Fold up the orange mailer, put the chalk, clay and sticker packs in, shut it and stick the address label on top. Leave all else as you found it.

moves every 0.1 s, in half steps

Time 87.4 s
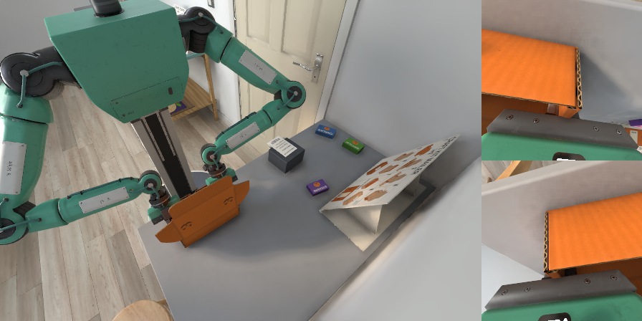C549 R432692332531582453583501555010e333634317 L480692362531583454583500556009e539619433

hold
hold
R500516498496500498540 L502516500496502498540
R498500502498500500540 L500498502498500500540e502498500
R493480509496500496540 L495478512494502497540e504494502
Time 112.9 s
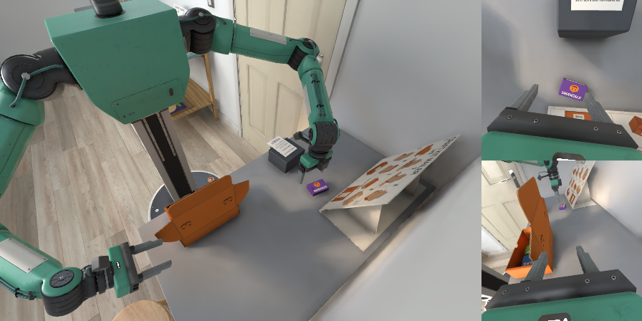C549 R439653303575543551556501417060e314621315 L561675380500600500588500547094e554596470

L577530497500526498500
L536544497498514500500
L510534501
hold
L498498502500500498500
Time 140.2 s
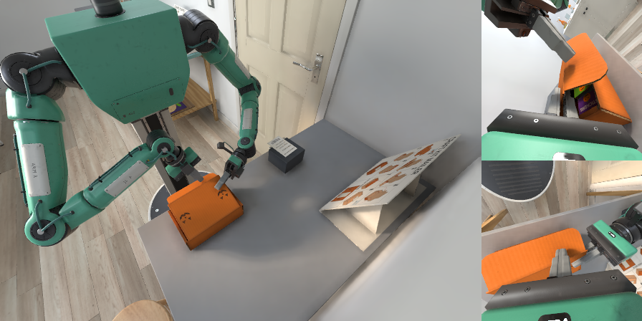C549 R452663372539592503575466558000e359640319 L468670365447515417482594528007e501648501

R479464446e467462463
R482492440
R487516451
R491524467
R495514485
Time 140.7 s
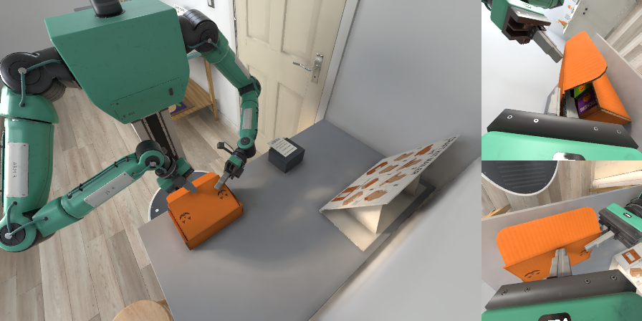C549 R448664359539592503574466558000e349633313 L467670365446515417483594528007e501648502

R498504498
hold
hold
R501472510 L498498502
R508446525
R518448542498498498500 L500492500505500507500
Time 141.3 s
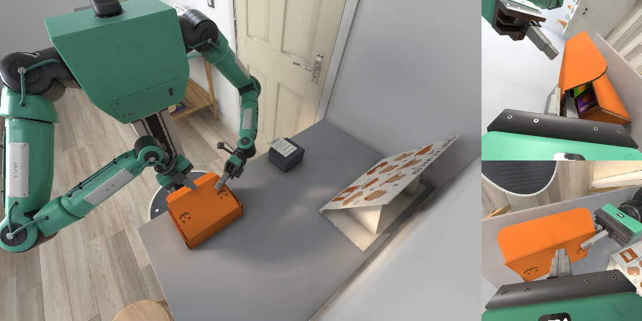C549 R449659361539592503575467558000e352633313 L467670365446515417482594529007e501648502

R527462557498496498500 L502486498511500511500
R532480567498494500500e581516518 L504480496517500516500
R532498569498494500500e574516523 L505478494520500518500
R517520554498494498500 L505478492519500516500
R503536532 L503482494515500513500
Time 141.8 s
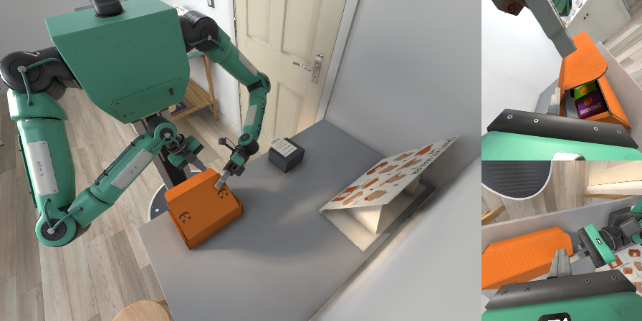C549 R457656377540592503571467562000e369637318 L469665363444522420471586543007e514642498

R499538510496500498500
R503532494493500493500 L498494500
R507526487491500491500 L498496500500500502500
R510522483489500493500 L496496502
R512518481491500493500 L496498504498500502500
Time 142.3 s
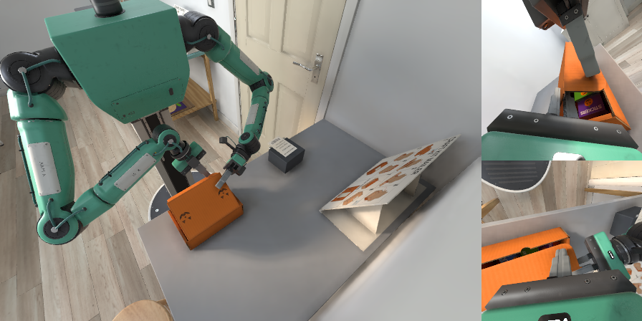C549 R458664376545589497569467564000e366640320 L469664363444523420469583546007e516641497

R512516481493500493500 L493500505496502500500
R510514483494500495500 L493502505494502497500
R507514487 L491504507492502497500
R505514490 L491506507490500495500
R502514496e500498496 L491508509490500495500
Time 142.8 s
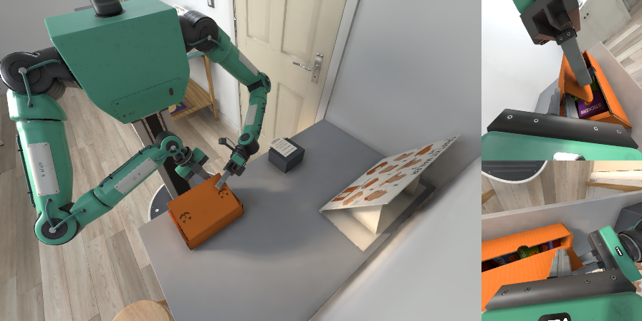C549 R461669373548588494568468566000e364640320 L469666363445521419473587541007e513643498

R500514498 L491508509488502495500
R498514496 L491510509489502493500
R498514498 L491510509489502493500
R500512498 L491510509488502495500
R500510500 L491510507488502495500
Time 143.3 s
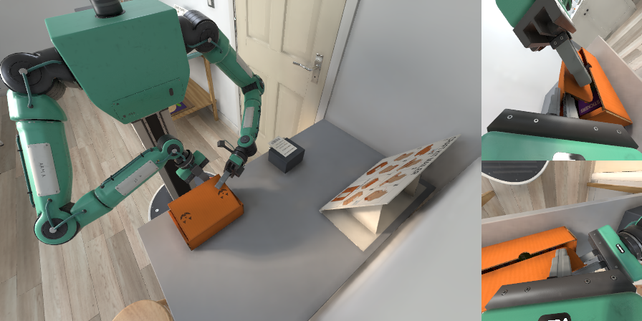C549 R460673374547588494568468566000e363641320 L468669364447517417479593532007e505647501

R498510500 L491508507490502495500
hold
L494502503
R500498498
hold
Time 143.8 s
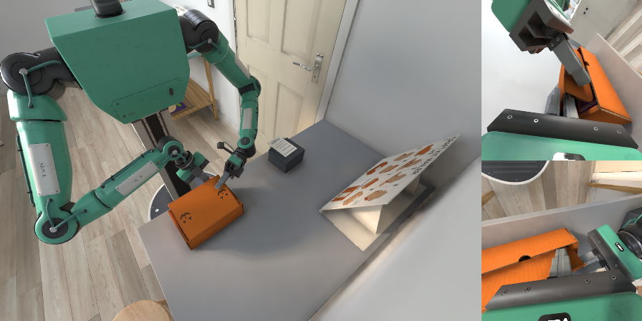C549 R460674374548588494568468566000e362641321 L468670365447515417482594528007e501648502

R498494498
R488472499502500502500
R476450498506500505500
R471438483513500509500e493468469
R471438463517498512500 Le500500500
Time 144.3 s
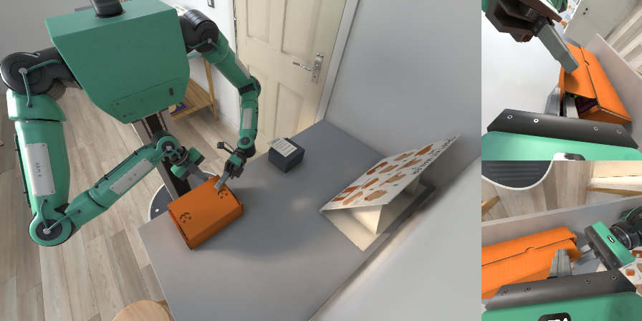C549 R456666373544590498569467564000e361638317 L467670365447515417482594528007e501648502

R473460443513498509500
R478488434507500507500
R485512442
R490526457500500500500
R494520479
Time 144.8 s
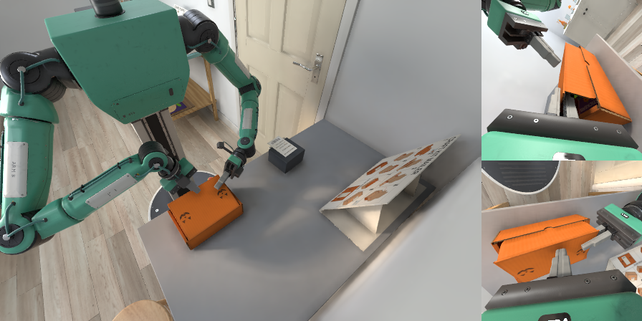C549 R451664358539592505570466563000e350630310 L467670365447515417482594528007e502648502

hold
hold
R500500498 L498500502498500502515
R500500496 L499498506
L515494530
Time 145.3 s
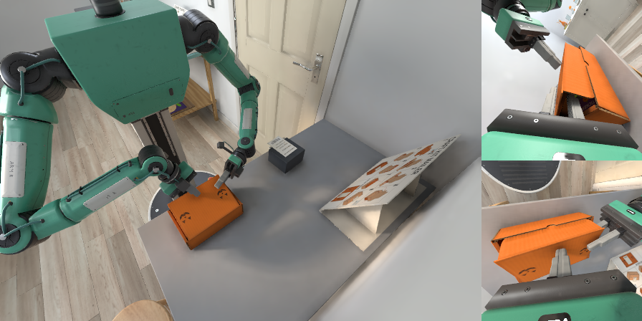C549 R451665357539592505570466563000e349630310 L468670366446514417482594528023e500648502

R498500500 L535488554500500500500
L550486569502496498500
L558486570504488496500
L570486551513468491500e532428565
L576486529521452488500e586400542
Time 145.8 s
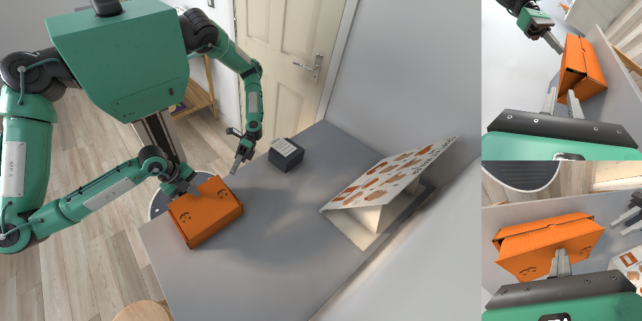C549 R451665357539592505570467563000e349630310 L484667382462523411481593532022e504635519

R498502502 L557488511519458490500e639382495
R498504502 L535484507509472495500e642382459
L531484509505478494500e609402456
R498502502 L533496513509478493500e565434470
R498502502 L529496513509480493500
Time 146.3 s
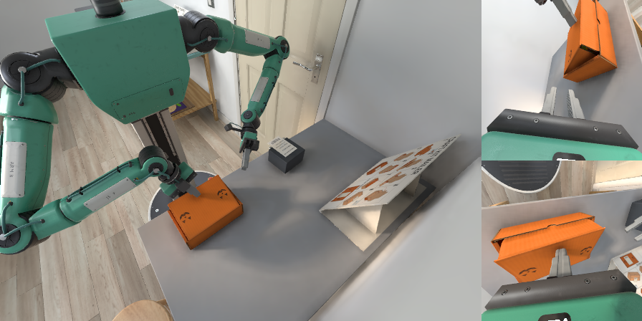C549 R451666357539592505571467563000e349630311 L495664384487533406479591535022e533608513

R498502504 L529494511511478495500
R496508504 L549490515515464491500
R495512506 L570484523521450486500
R493516505 L581484540526442484500
R493520505 L579486556526440484500
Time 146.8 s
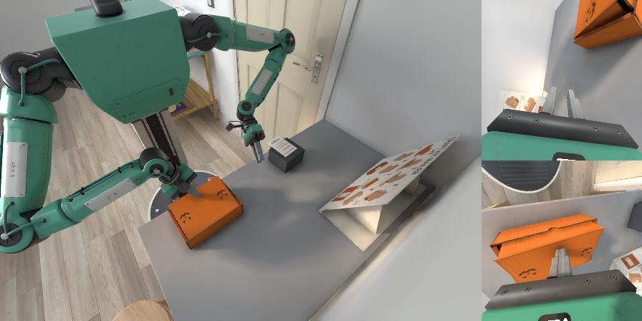C549 R450669358539592505570466563000e348631312 L512661391529548417472587541022e538600511

R493520505 L566494587521450486500
R496518504 L549502617517460488500
R496516504 L526512633509474493500
R496516504 L507518633502488496500
R496516504 L498522630
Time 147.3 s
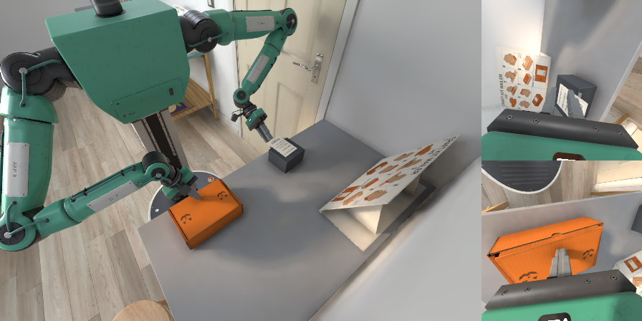C549 R450674359539592505570467563000e346633313 L521663423552553433468585542022e539582518

R498514502 L494522624
R498512502 L496518604
R498510502 L495514576
R498510500 L496508542
R498506500 L497502514
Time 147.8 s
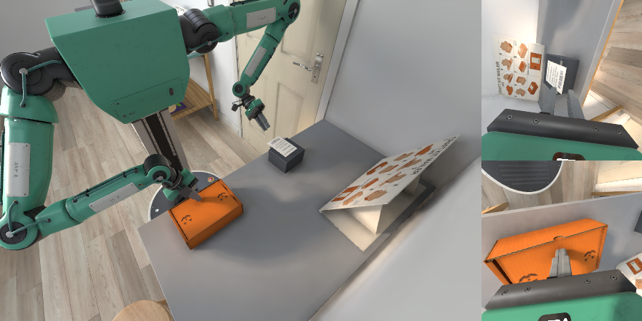C549 R450677359539592505570466563000e346634314 L520667444551553433468585542022e540569519

hold
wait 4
L496498498
hold
hold
hold
